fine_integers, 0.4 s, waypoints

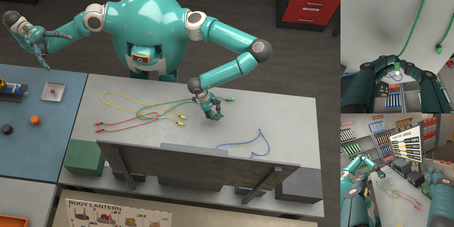R 336 -295 441, 46 88 -14, 85 -48 -22, 126, tips 0 -75 146, 12 74 147, -12 74 147. L 346 376 66, 10 51 -86, -93 36 10, 5, tips 0 12 145, 12 -9 146, -12 -11 146. Base. Camera 1055 241 1469, -44 -6 -90, -12 99 -1
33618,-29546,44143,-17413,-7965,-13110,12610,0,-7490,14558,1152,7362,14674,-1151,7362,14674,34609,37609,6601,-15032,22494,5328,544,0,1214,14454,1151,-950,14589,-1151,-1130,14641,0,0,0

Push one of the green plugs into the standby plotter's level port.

33586,-29571,44175,-17394,-7967,-13119,12610,0,-7487,14559,1152,7360,14675,-1151,7360,14675,40495,32475,7218,-9061,24104,10155,0,0,-766,13448,1152,601,13831,-1151,525,13884,-4,0,0
